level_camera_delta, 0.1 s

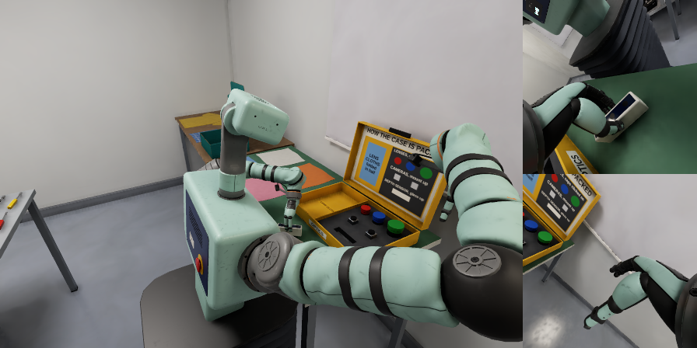R 425 374 505, 0 100 0, 90 0 43, 81, tips 13 -10 103, 18 89 104, 3 90 105. L 84 712 897, 1 100 0, 22 0 97, 21, tips 13 -22 104, 18 -55 105, 3 -55 105. Base. Camera 1556, -2 46 89, 100 4 0

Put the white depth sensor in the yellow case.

R500500500500500500500 L501483500500490500485t502481494i499513496m500508497 B500500500
